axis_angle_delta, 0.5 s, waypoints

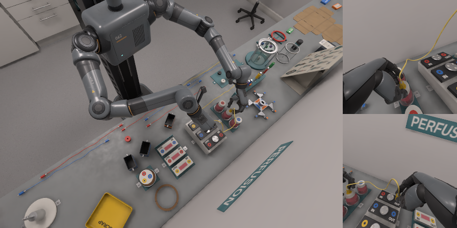R 692 -9 1037, 6 37 -93, 99 -13 1, 0, tips 16 44 121, 25 63 126, 6 46 120, -14 43 56. L 730 231 909, -4 -40 -92, -99 14 -1, 27, tips 17 -24 123, 26 -72 125, 6 -63 123, -13 -42 62. Base. Camera 730 -364 1780, -24 32 -92, 71 70 6

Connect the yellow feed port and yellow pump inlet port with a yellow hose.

right position: 0.0 0.2 0.0; gripper: 0.0; thumb: 1.0 4.2 -3.0; index: -0.3 -3.2 -1.5; middle: 0.0 -1.6 -1.1; ring: 0.0 0.0 0.0
left position: -0.1 0.1 0.0; rotation: 0.25 -0.44 -0.86 0.1; gripper: 3.2; thumb: 0.0 0.2 0.0; index: 0.0 0.0 0.0; middle: 0.0 -0.8 0.1; ring: 0.0 0.1 0.5
base: 0.0 0.0 0.0
